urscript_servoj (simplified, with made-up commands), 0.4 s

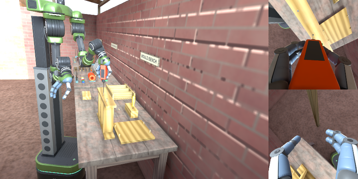R joints 55 -12 139 0 -69 135, 263 -589 359, -14 -59 -80, -92 37 -11, 70, tips 0 -44 146, 12 42 147, -12 43 147. L joints -57 39 88 -26 -94 -147, 459 -274 417, 1 -1 -100, 97 -26 1, 35, tips 0 26 144, 12 -27 145, -12 -27 146. Torso joints 749. Base. Camera 723 -1503 745, -2 95 -31, 100 5 8
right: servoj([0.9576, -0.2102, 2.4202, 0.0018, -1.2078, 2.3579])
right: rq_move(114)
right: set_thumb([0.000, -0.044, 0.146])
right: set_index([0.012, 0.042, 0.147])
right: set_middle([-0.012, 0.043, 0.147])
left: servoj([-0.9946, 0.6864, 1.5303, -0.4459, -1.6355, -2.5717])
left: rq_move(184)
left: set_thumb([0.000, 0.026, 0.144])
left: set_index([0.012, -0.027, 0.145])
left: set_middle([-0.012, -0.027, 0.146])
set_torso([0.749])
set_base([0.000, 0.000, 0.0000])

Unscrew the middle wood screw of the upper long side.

right: servoj([0.9579, -0.2124, 2.4212, 0.0021, -1.2061, 2.3577])
right: set_index([0.012, 0.043, 0.147])
left: servoj([-0.9931, 0.6843, 1.5519, -0.4458, -1.6526, -2.5808])
left: rq_move(214)
left: set_thumb([0.000, -0.006, 0.129])
left: set_index([0.012, -0.001, 0.137])
left: set_middle([-0.012, 0.001, 0.137])
